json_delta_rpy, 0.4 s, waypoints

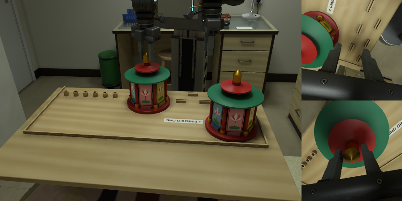R 548 14 218, 0 0 -100, 27 96 0, 36. L 508 249 258, 0 0 -100, -91 -43 0, 40. Base. Camera 1472 455 595, -79 -37 -49, -40 91 -4

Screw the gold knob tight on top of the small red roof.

{"right": {"position": {"x": 0.5, "y": -0.4, "z": -0.7}, "rotation": {"roll": -0.1, "pitch": 0.0, "yaw": -23.9}, "grip": 0.24}, "left": {"position": {"x": 0.0, "y": -0.1, "z": 0.0}, "rotation": {"roll": -0.4, "pitch": -0.1, "yaw": 0.0}}, "base": {"forward": 0.4, "left": 0.0, "turn_left": 0.0}}
